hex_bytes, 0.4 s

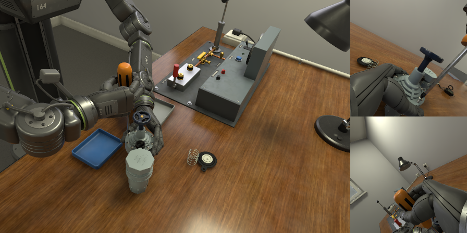R -65 314 457, 10 7 99, 99 -5 -9, 16, tips 12 24 104, 20 53 105, 5 53 105, -8 34 55, -18 33 50. L -33 496 429, -39 31 -86, -91 0 42, 71, tips 12 1 105, 18 -86 105, 3 -79 106, -10 -78 103, -23 -77 90. Camera 566, 8 67 74, 99 -12 0

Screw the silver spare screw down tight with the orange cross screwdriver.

7DA8037FC7E3800800FFF8118B47AC7FC7967DA7FB79D7D18008027DF80B8017DF8008018018008008004F0800800800800800800800800800800800800800800800
